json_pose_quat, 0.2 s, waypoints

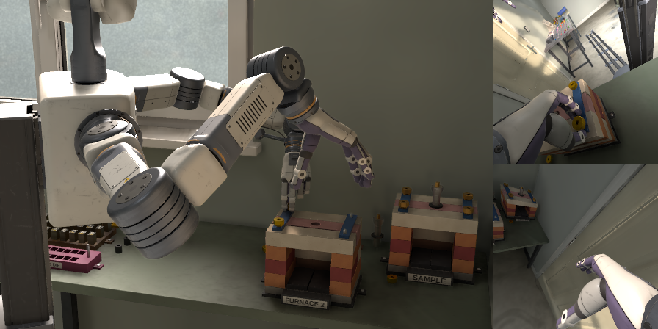R 420 -381 491, 0 0 -100, 100 0 0, 96, tips 15 -12 123, 21 106 124, 4 106 125, -13 107 122, -28 104 102. L 567 249 206, 0 0 -100, 34 94 0, 29, tips 15 -25 125, 24 -69 126, 6 -68 125, -10 -41 61, -22 -41 54. Base. Camera -41 -1502 896, 26 92 -30, 96 -27 0
{"right": {"position": [0.420, -0.381, 0.491], "rotation": [0.001, -0.707, -0.707, 0.000], "gripper": 0.096, "thumb": [0.015, -0.012, 0.123], "index": [0.021, 0.106, 0.124], "middle": [0.004, 0.106, 0.125], "ring": [-0.013, 0.107, 0.122], "little": [-0.028, 0.104, 0.102]}, "left": {"position": [0.567, 0.249, 0.206], "rotation": [0.002, -0.171, -0.985, -0.001], "gripper": 0.029, "thumb": [0.015, -0.025, 0.125], "index": [0.024, -0.069, 0.126], "middle": [0.006, -0.068, 0.125], "ring": [-0.010, -0.041, 0.061], "little": [-0.022, -0.041, 0.054]}, "base": [0.000, 0.000, 0.000]}

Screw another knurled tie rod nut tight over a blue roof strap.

{"left": {"position": [0.567, 0.248, 0.207], "rotation": [-0.002, 0.080, -0.997, -0.001], "index": [0.024, -0.068, 0.126], "ring": [-0.010, -0.041, 0.063], "little": [-0.021, -0.039, 0.058]}}
